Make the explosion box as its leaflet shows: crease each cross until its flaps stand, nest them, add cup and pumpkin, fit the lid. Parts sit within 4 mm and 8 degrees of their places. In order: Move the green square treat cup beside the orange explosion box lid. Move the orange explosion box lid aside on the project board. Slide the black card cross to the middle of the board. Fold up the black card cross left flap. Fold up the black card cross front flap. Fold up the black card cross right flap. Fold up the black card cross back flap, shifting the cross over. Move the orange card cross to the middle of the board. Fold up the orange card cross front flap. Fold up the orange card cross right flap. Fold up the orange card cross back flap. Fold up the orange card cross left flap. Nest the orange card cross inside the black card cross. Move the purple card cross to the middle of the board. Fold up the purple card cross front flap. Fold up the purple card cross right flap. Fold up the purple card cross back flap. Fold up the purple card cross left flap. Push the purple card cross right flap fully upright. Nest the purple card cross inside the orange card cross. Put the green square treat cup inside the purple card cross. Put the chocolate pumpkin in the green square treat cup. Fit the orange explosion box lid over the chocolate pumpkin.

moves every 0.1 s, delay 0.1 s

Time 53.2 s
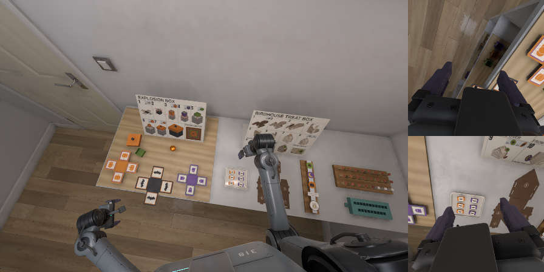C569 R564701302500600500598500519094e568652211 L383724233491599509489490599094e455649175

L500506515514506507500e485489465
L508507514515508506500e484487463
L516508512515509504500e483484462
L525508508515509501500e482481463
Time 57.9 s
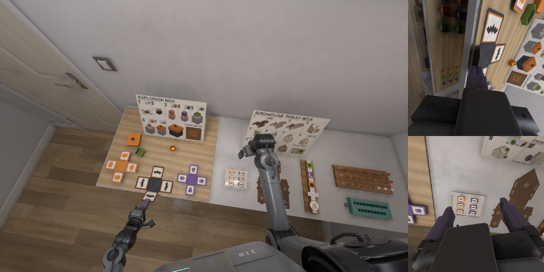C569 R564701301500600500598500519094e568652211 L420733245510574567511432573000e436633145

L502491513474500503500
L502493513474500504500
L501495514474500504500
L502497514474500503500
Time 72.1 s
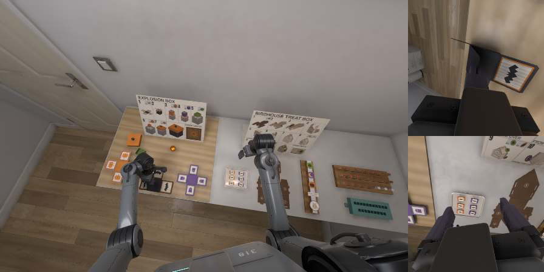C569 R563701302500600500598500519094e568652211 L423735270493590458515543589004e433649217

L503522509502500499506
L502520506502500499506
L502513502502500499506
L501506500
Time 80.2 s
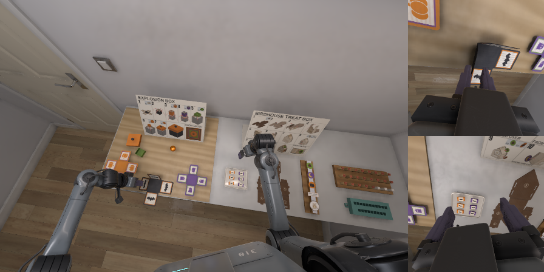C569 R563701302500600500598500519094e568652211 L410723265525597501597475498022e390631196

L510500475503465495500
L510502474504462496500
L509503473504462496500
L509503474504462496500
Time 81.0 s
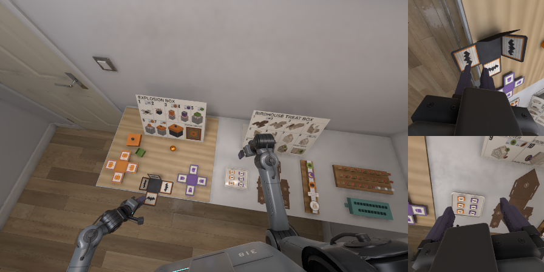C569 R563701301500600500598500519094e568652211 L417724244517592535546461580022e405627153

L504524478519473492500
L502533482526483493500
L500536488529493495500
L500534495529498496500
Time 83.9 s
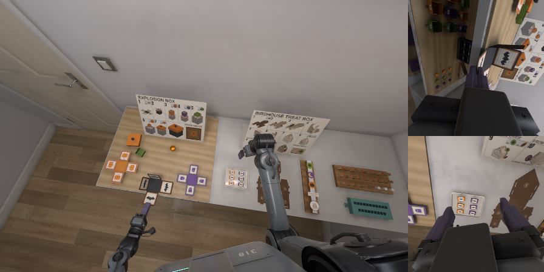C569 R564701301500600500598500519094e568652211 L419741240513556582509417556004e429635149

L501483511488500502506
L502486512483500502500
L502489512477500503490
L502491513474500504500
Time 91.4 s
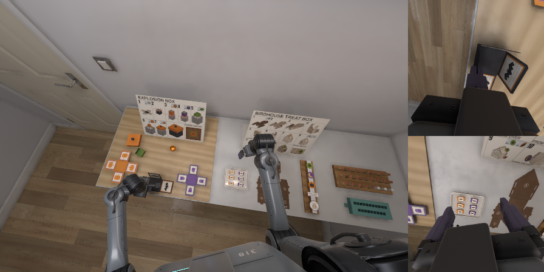C569 R564701302500600500598500519094e568652211 L421728258499600495515505599001e432649181

L492500496508522497500e465484484
L490500504504528499500
L488500506501532500500
L488500507500533500500
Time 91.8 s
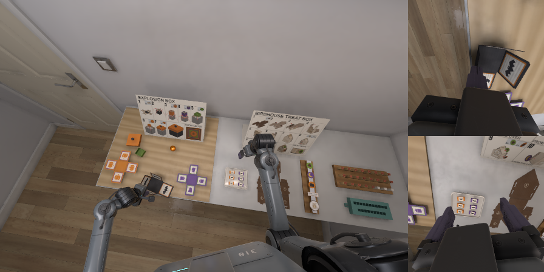C569 R564701302500600500598500519094e568652211 L418728255504599510542489590000e416642172

L489499509500533500500
L491500509500533500500
L492500511499533500500
L493500512499533500500
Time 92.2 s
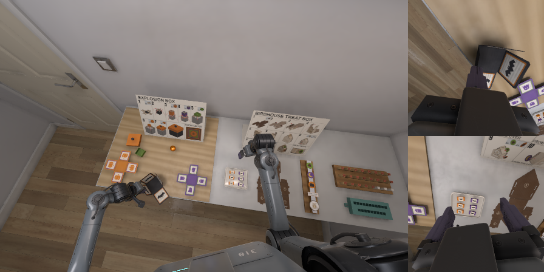C569 R563701301500600500598500519094e568652211 L413728259508599507581489558000e405639180

L494500513500533500500
L497500512500531499500
L498500512500529500500
L500500510500524500500
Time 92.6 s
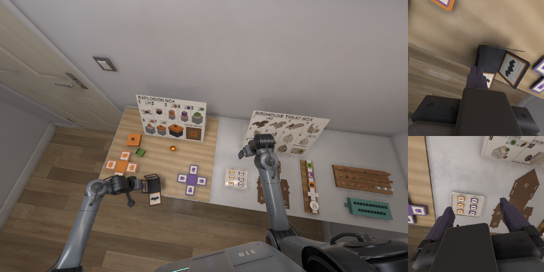C569 R564701301500600500598500519094e568652211 L411728264510599501599489512000e398637192

L500500507500517500500
L500500503500509500500
L500500501
hold
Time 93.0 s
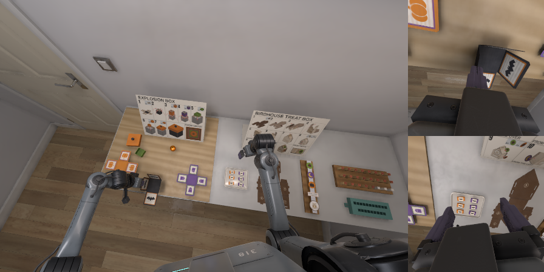C569 R564701302500600500598500519094e568652211 L411728267510599499598490485000e396636197

hold
L500500500500500500522
hold
hold
hold
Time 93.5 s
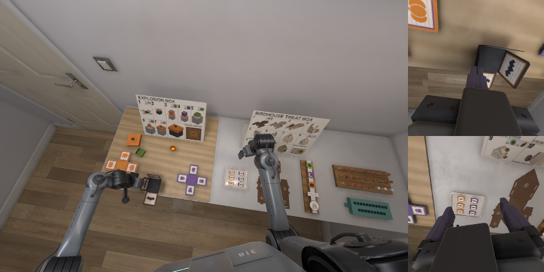C569 R564701301500600500598500519094e568652211 L411728267510599499598490484014e396636198

hold
hold
L500495500
L500487500
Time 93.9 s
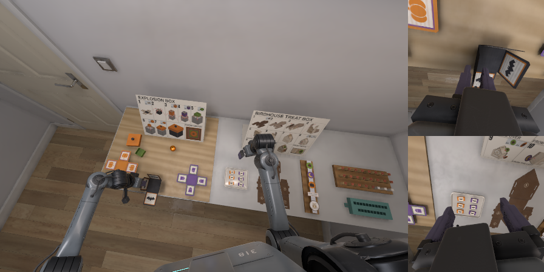C569 R564701301500600500598500519094e568652211 L411728267510599499598489485022e396636198

L501484495501492499500
L504489486503480496500
L507496477504470494500
L508500474505464493500
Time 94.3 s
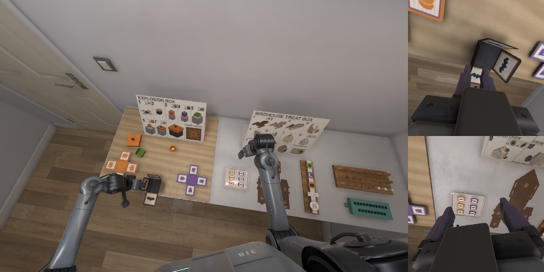C569 R564701301500600500598500519094e568652211 L412722263514599504599486504022e395635191

L508502475505463492500
L507503474506463492500
L506503475506462493500e533496444
L506503474505462493500
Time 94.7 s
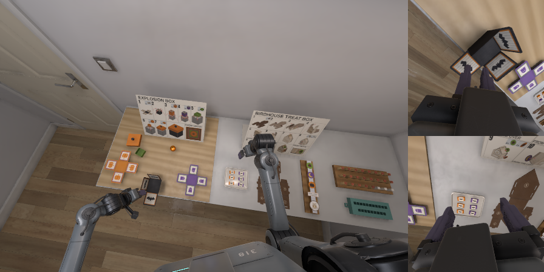C569 R563701301500600500598500519094e568652211 L415723252518596521579473555022e402633168

L506503474506462493500
L505504474507462493500
L504512475512467491500
L503524479520475490500
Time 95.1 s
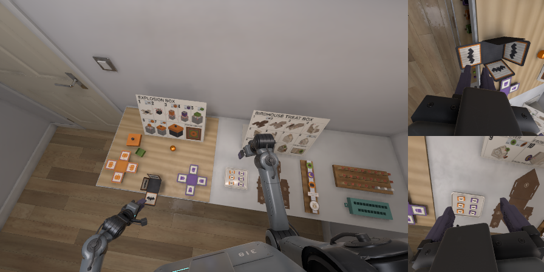C569 R564701301500600500598500519094e568652211 L418726239512590543528456585022e426629143

L501533483526484492500e541503493
L500536488529493494500e522513510
L501534494529498496500
L500528503524500497500
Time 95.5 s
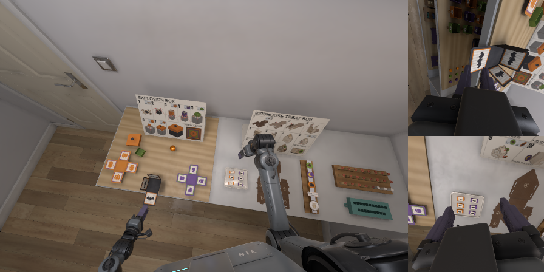C569 R564701301500600500598500519094e568652211 L417740233512564576509423563022e436634146

L502521509517500498500
L501511515509500499500
L503504516503500500500
L502500510
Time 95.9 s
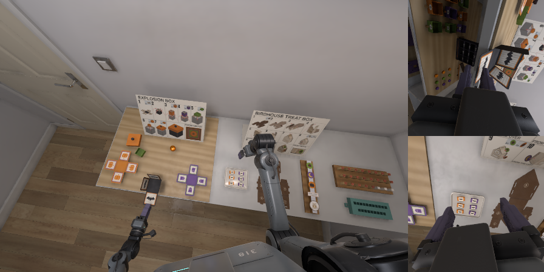C569 R564701301500600500598500519094e568652211 L418746238513550586508413550022e433640156

L501500503
hold
hold
L500500500500500499478
L500501498500501499500
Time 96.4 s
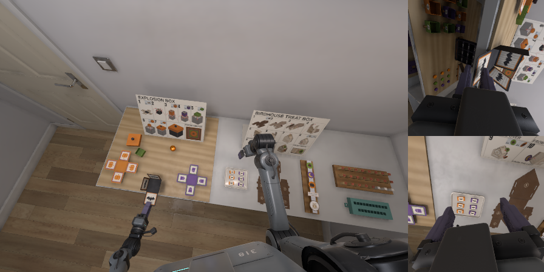C569 R564701301500600500598500519094e568652211 L418746239513550585508414550022e433641157

hold
hold
hold
hold
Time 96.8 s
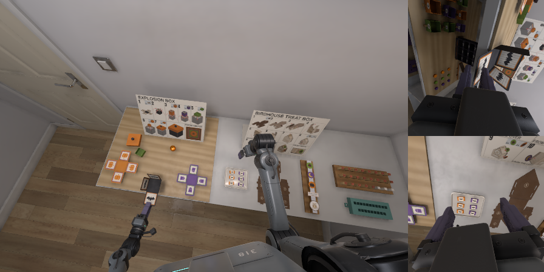C569 R564701301500600500598500519094e568652211 L418747239514550585508413550016e432641157

hold
hold
hold
hold
L500494501496500501506
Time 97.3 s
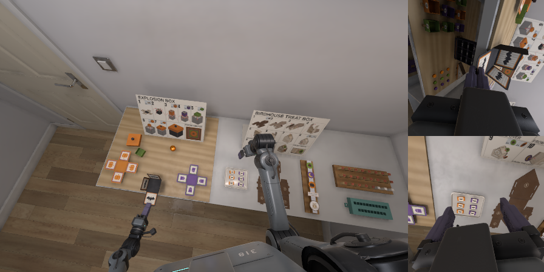C569 R564701301500600500598500519094e568652211 L418746239514549586508413548005e432641157

L501486502492500501500
L501482504490500501500
L501481507491500501506
L501481509490500502500
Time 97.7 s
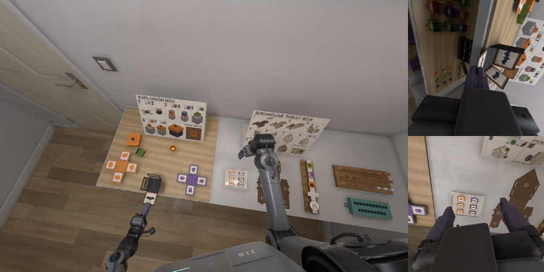C569 R564701301500600500598500519094e568652211 L419740240514558580509419558003e436636149

L501483511488500502506
L502486512482500503500
L502489512476500504490
L503491512474500504500
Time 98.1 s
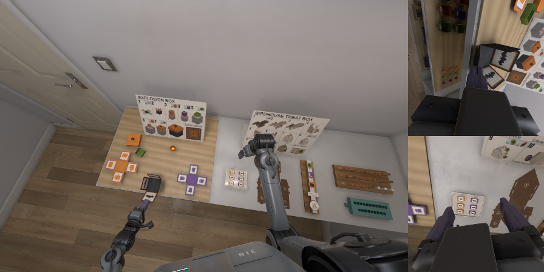C569 R563701301500600500598500519094e568652211 L419734244511573568511431572001e438634146

L502492513473500504500
L502494514473500504500
L501495515473500504500
L502497515473500504500
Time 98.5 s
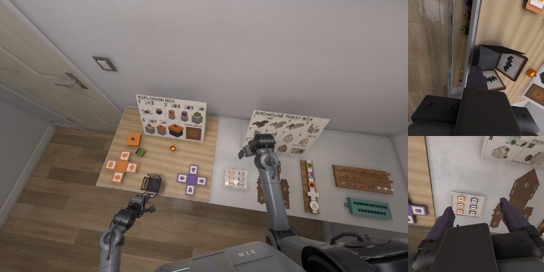C569 R563701301500600500598500519094e568652211 L421730251505595530515470594000e434642159

L501499515473500504500
L502501515472500504500
L503502516473500504500
L504504516476500503500
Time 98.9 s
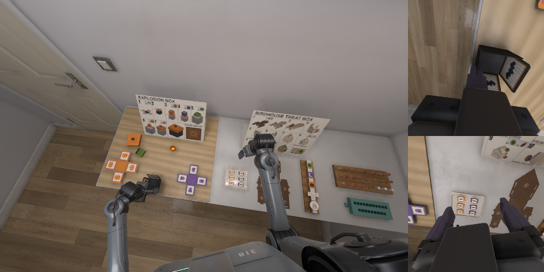C569 R564701301500600500598500519094e568652211 L421729256499600495515505599000e438650179

L504506516480500502500
L504509518489500501500
L504513521
L504518519502500500500
